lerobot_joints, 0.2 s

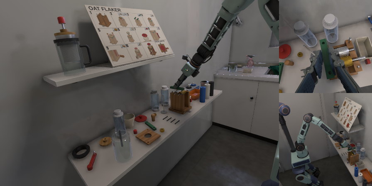R joints -4 25 -33 112 78 27 91, 613 -177 196, 64 -1 -77, 0 -100 1, 17. Torso joints 354. Base. Camera 108 597 480, 71 -62 -33, -68 -73 -11
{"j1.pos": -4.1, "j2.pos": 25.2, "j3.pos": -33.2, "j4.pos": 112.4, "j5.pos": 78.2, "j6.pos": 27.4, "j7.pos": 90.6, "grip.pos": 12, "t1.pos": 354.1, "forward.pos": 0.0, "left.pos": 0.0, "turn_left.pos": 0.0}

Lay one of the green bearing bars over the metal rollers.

{"j1.pos": -3.5, "j2.pos": 25.7, "j3.pos": -32.5, "j4.pos": 112.7, "j5.pos": 79.9, "j6.pos": 27.2, "j7.pos": 88.8, "grip.pos": 6, "t1.pos": 354.0, "forward.pos": 0.0, "left.pos": 0.0, "turn_left.pos": 0.0}
